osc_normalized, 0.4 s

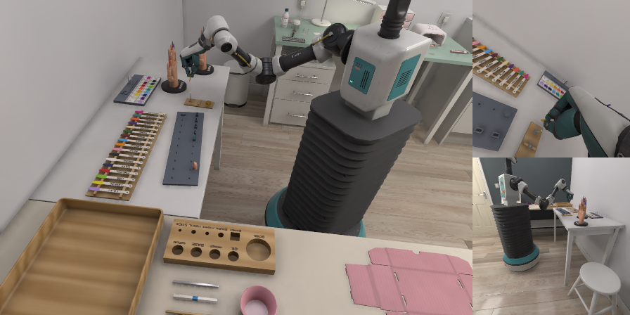R 523 -493 942, 2 -1 -100, 76 -65 3, 0, tips 15 37 124, 17 49 125, 6 44 64, -10 41 57, -21 41 52. Base. Camera 1004 558 1516, -44 -60 -66, -85 53 8

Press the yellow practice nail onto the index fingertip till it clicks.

[-0.020, -0.470, 0.315, -0.028, -0.047, 0.015, 1.00, 0.000, 0.000, 0.000, 0.000, 0.009, 0.006, 0.000, 0.007, -0.009, -0.006, 0.004, -0.004, 0.000, 0.000, 0.000, 0.000, 0.000, 0.000]
